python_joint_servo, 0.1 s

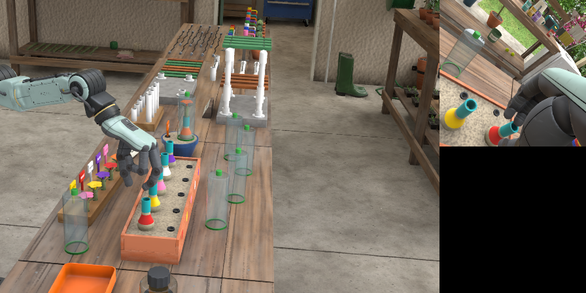R joints 18 30 78 4 -66 -17, 765 -193 172, 7 -14 -99, 100 -5 8, 30, tips 19 31 148, 31 80 149, 8 81 150, -13 49 79. Torso joints 743. Base. Camera 1270 -1466 817, -22 90 -37, 97 25 5
arm.servo_j([0.306, 0.523, 1.357, 0.062, -1.149, -0.300])
arm.gripper.move(0.030)
arm.move_thumb(0.019, 0.031, 0.148)
arm.move_index(0.031, 0.080, 0.149)
arm.move_middle(0.008, 0.081, 0.150)
arm.move_ring(-0.013, 0.049, 0.079)
torso.move(0.743)
base.move(0.000, 0.000, 0.000)

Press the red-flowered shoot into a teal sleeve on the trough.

arm.servo_j([0.231, 0.394, 1.543, -0.077, -1.205, -0.156])
arm.gripper.move(0.040)
arm.move_thumb(0.020, 0.025, 0.148)
arm.move_index(0.031, 0.086, 0.149)
arm.move_middle(0.008, 0.087, 0.149)
arm.move_ring(-0.013, 0.048, 0.079)
